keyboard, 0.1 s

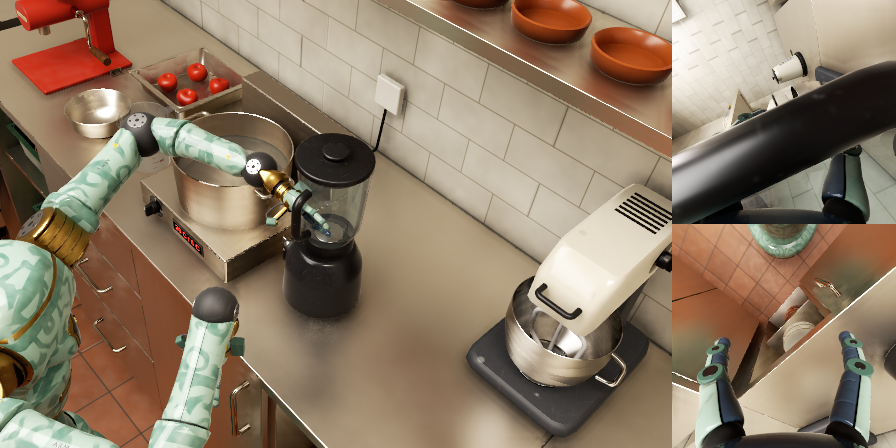R -119 961 633, 0 100 0, 4 0 100, 83, tips 0 -50 96, 0 49 97. L 45 840 868, 74 23 -63, 12 88 46, 23, tips 0 17 96, 0 -17 96. Camera 1120, 5 69 72, 100 -7 0

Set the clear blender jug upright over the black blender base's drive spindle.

L> k1 x13 thumb 0 -8 -2 index 0 11 -3
